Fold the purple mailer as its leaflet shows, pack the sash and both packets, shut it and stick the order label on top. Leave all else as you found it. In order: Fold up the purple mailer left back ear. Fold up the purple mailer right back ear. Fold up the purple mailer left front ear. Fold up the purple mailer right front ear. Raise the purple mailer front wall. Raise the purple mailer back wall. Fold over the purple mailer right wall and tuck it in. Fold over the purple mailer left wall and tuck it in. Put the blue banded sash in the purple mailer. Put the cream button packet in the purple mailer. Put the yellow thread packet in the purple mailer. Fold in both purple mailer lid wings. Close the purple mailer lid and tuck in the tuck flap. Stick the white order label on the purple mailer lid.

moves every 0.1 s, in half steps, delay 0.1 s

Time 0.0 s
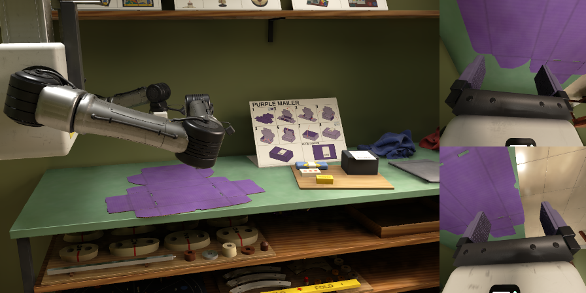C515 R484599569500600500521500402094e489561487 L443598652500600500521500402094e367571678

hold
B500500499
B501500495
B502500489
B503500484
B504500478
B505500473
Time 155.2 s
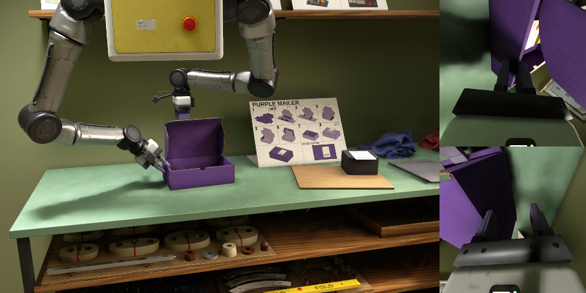C515 R464585657500600500470500595060e542541631 L450620626569569521566428520016e367562559

R525552417
R522554424
R515542445
R507518477
hold
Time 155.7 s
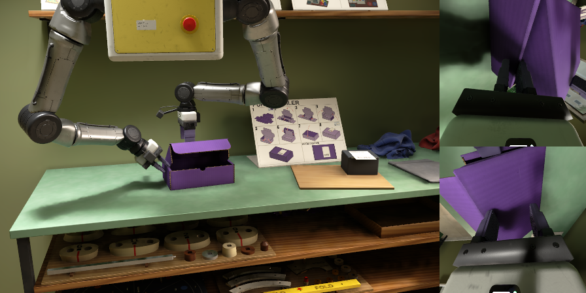C515 R470597638500600500470500595059e550548620 L450620626569569521566428520017e367562559

hold
hold
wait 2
R505500475 L496514498
R514500451500502500500
R519500438500502500500
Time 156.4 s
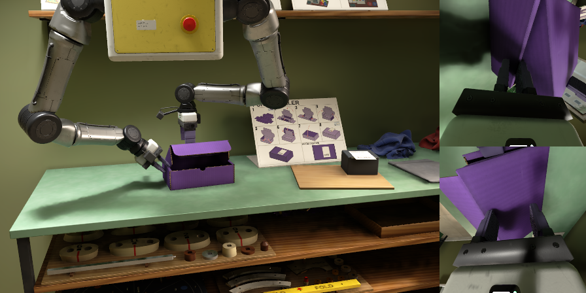C515 R471597635500600500470500595060e552549618 L450620626569569521566428520017e367562559

R517500444503500501500 L496514498
R509506466509500503500
R502514489518500505500
R499516503523500507500
R499518506523500507500
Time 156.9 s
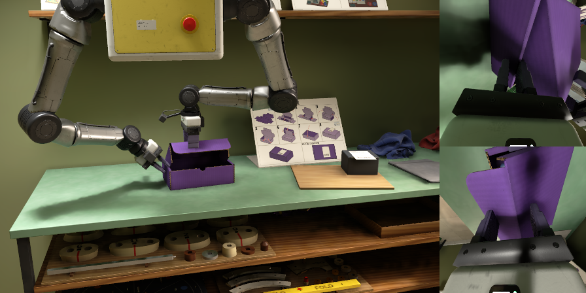C515 R474598626497600510471490595060e557551612 L450620626569569521566428520017e366562559

R498526508523500507500
R497532514520500506500
R494534520
R493532523
R495528518503500501500
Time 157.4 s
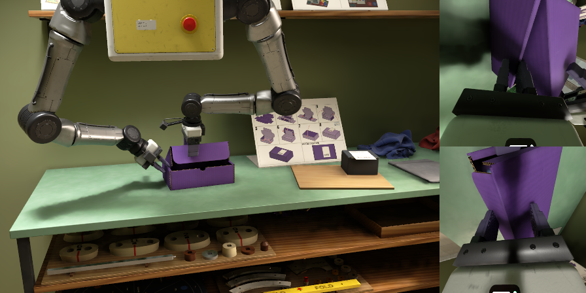C515 R473605629492597524472475593061e558552610 L450620626569569521566428520017e366562559

R497524509508500502500
R502524499519500504500
R503524491527500509500
R507518481 L497504499
R507512477497500499500 L494492499
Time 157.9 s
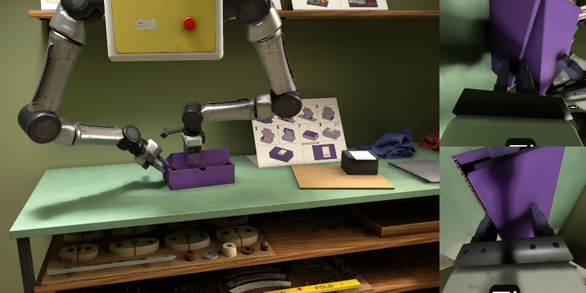C515 R473612630489593535473464589061e558554606 L450620626569569521566428520017e366562559

R506510480478500492500 L478474495
R504510483465500489500 L462458489501500502504
R501510487459500488497 L454454487500500500500
R501512490462500489500e478492528 L461458487
R501514490469500492500 L477472493
